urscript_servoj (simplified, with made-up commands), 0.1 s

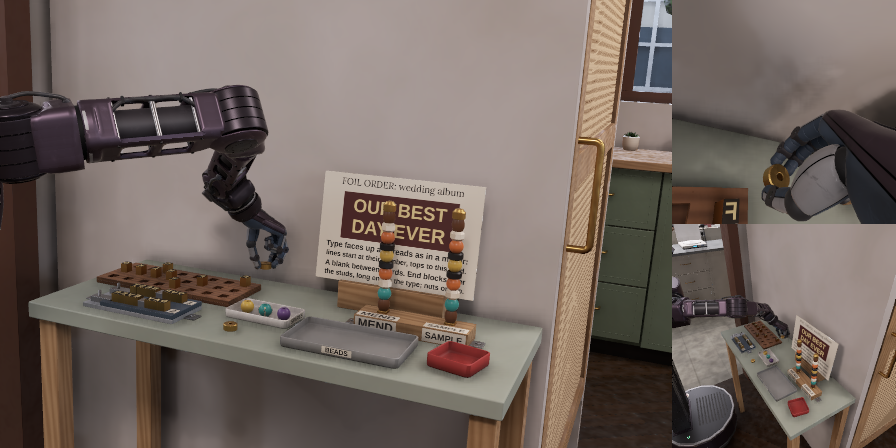R joints 100 36 -126 90 -124 57 -83, 600 -198 58, 0 0 -100, 91 -41 0, 17, tips 13 25 104, 20 54 105, 4 55 105, -8 33 49, -18 33 44. Torso joints 640. Base. Camera -601 -1058 462, 84 49 -21, 51 -86 5
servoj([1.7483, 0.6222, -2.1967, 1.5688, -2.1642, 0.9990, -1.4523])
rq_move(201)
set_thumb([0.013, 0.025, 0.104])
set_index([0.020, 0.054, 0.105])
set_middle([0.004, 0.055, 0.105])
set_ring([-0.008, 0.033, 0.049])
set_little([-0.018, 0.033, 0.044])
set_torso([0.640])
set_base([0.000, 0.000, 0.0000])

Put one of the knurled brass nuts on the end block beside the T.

servoj([1.8041, 0.6872, -2.2063, 1.8359, -2.2715, 0.9707, -1.4943])
rq_move(248)
set_thumb([0.015, 0.040, 0.099])
set_index([0.019, 0.047, 0.103])
set_middle([0.004, 0.046, 0.102])
set_ring([-0.008, 0.034, 0.048])
set_little([-0.017, 0.033, 0.044])
